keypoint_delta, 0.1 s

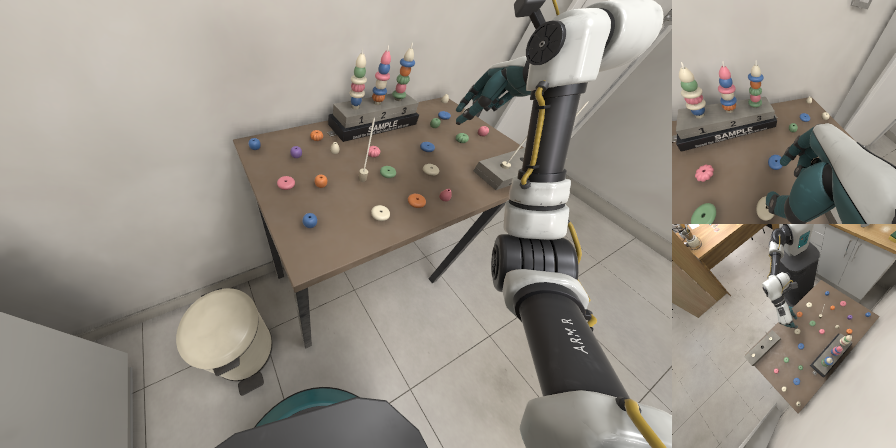R 284 245 507, -42 90 14, 30 0 95, 22, tips 15 21 124, 16 72 126, 6 43 74, -10 40 66, -21 39 59. Base. Head -14 37. Camera 409, 5 79 62, 100 -6 0

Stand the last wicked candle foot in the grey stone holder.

R456533494496497493487498486t500500500i500500500m500500499l500500500 B500500500
